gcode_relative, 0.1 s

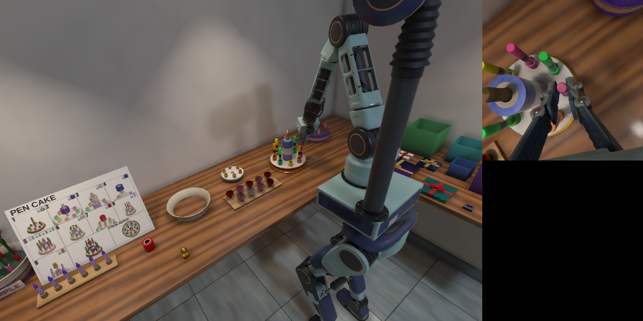R 484 -174 131, 42 -20 -89, -41 -91 1, 15. Base. Camera -317 709 773, 73 -44 -53, -57 -82 -11

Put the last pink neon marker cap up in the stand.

G91 G1 X0.0 Y0.0 Z0.0 A0.0 B0.0 C0.0 S6.4
